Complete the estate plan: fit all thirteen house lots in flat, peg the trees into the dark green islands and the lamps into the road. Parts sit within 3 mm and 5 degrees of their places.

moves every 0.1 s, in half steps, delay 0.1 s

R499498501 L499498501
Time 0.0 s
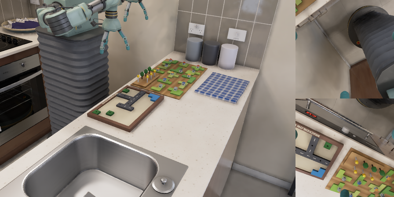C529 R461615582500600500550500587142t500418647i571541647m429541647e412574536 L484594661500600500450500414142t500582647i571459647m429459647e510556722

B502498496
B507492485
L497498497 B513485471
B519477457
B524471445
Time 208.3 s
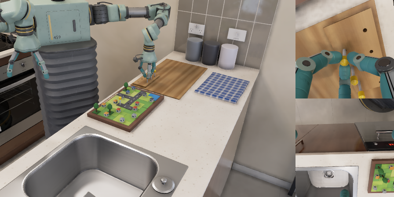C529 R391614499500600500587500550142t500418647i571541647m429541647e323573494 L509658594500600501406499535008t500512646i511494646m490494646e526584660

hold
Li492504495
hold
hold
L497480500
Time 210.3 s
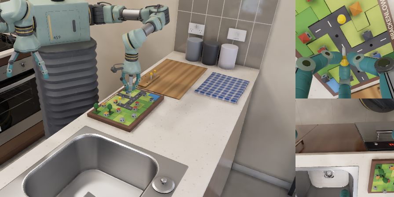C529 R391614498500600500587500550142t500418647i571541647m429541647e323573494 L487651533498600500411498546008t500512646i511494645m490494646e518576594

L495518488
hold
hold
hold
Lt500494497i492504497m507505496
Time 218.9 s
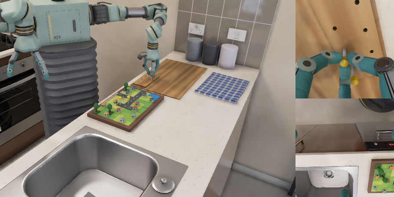C529 R391614499500600500587500550142t500418647i571541647m429541647e323573494 L514658604500600500406500535008t500511646i511494646m489494646e522587673

hold
L497480500
L494462497
L487446482500502500500
L475442463500506500500
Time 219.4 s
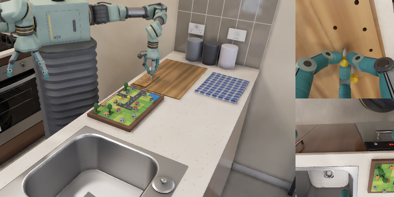C529 R391614499500600500587500550142t500418647i571541647m429541647e323573494 L514655604500600500406500535008t500511646i511494646m489494646e522586673

L455446433500510500500
L441454408500512500500e535446384
L429464389500514500500
L425474382500516500500
L422484379499518501500
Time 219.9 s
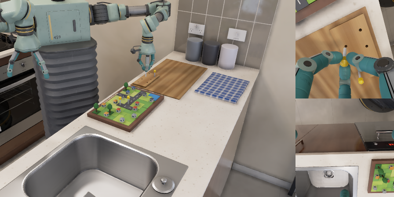C529 R391614499500600500587500550142t500418647i571541647m429541647e323573494 L505646589500600500409500541008t500511646i511494646m489494646e527578655

L421490380499518501500
L425498385499516501500
L429504392499514501500
L438512405497512500500
L448520420497512500500
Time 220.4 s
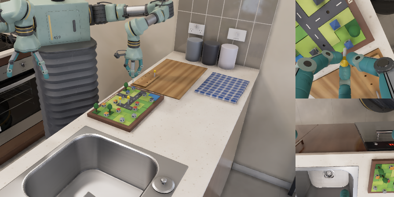C529 R391614499500600500587500550142t500418647i571541647m429541647e323573494 L487645560500600500415500553008t500511646i511494646m489494646e526572615

L463528442
L475536463499506501500
L487538482
L495532494
L499520501
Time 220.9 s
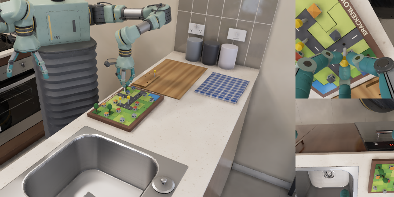C529 R391614498500600500587500550142t500418647i571541647m429541647e323573494 L480652549499600499418500558008t500511646i511494646m489494646e523577604

hold
hold
hold
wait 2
L501498501
hold
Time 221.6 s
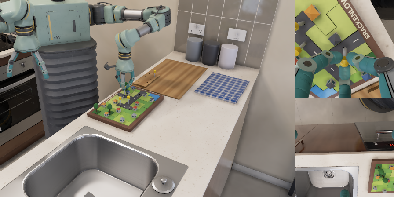C529 R391614499500600500587500550142t500418647i571541647m429541647e323573494 L480654549499600499418500558008t500511646i511494646m489494646e523577604

Li491506495m508505496
L500498503
hold
hold
L500500503499500499500
L500502503
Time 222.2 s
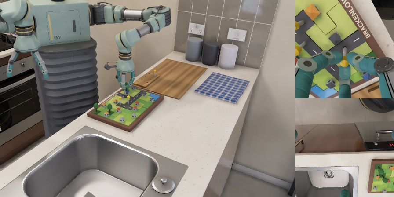C529 R391614499500600500587500550142t500418647i571541647m429541647e323573494 L480654549499600499418500558008t500511646i511494646m489494646e523577604

L500504503497500500500
L500504503
L499504501
L499504501499500499500
hold
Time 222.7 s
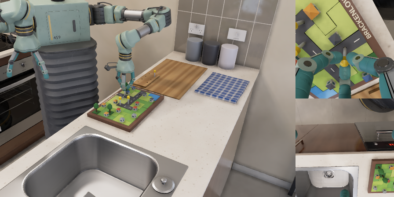C529 R391614499500600500587500550142t500418647i571541647m429541647e323573494 L481655549500600498418501558008t500511646i511494646m489494646e523578604

hold
hold
L497502503
L497506503500500497500
L499508501
L500506503
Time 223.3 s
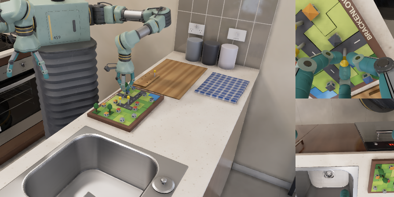C529 R391614499500600500587500550142t500418647i571541647m429541647e323573494 L480657549501600497418502557008t500511646i511494646m489494646e523579603

L500502503
Lt500495498i493504496m506504497
Lt500498499i498501499m502502499
Lt500501500i501500500m499500500
Lt500502500i502499500m498499500
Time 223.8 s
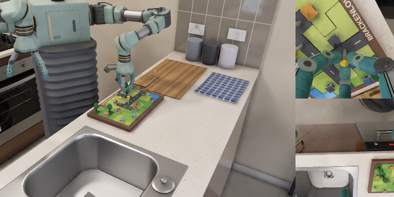C529 R391614499500600500587500550142t500418647i571541647m429541647e323573494 L480657550501600498418503558010t500512646i512494646m488494647e523579603

Lt500503500i503498500m497498500
Lt500504500i504498500m496498500
Lt500505500i504498500m496497500
Li503498500
hold
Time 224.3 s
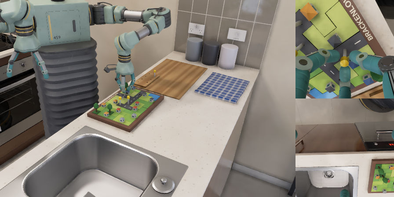C529 R391614499500600500587500550142t500418647i571541647m429541647e323573494 L480657550501600498418503558021t500518646i516491646m484491646e523579603

Lt500501500
hold
hold
hold
hold
